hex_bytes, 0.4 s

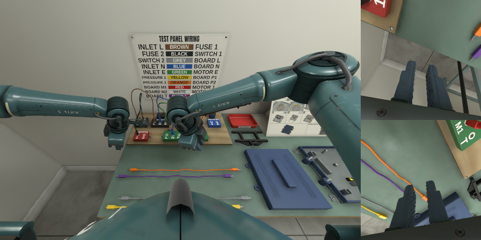R 75 394 277, 39 91 9, 33 -23 92, 17. L -259 424 300, -33 94 4, 14 9 -99, 17. Base. Head 0 43. Camera 516, 0 68 73, 100 0 0

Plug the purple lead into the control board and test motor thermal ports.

6176F39FE7FF58F54ED918A0A2287380B517910D91800800800800800
